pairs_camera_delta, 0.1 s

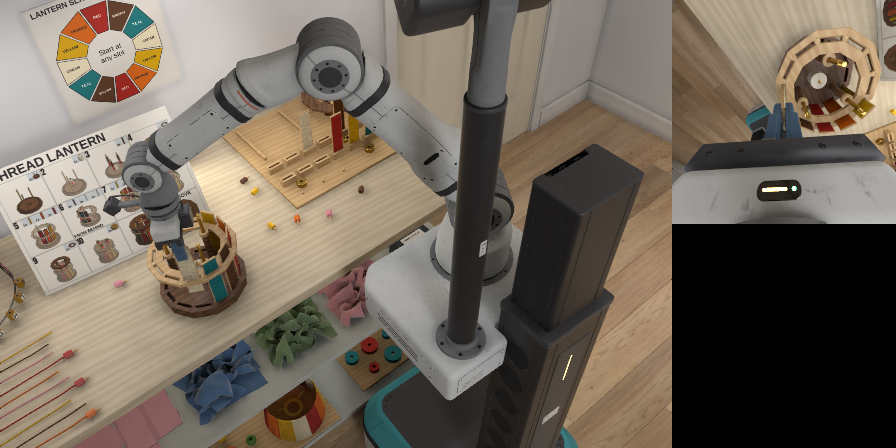R -304 56 1221, 9 68 72, -17 -71 69, 4. Base. Camera 1092, -9 -69 -72

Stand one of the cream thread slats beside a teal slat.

position x=+4 y=+25 z=+26 rotation rx=+0.0 ry=-0.1 rz=+0.1 grip=-4 | base forward=+0 left=+0 turn_left=+0.0
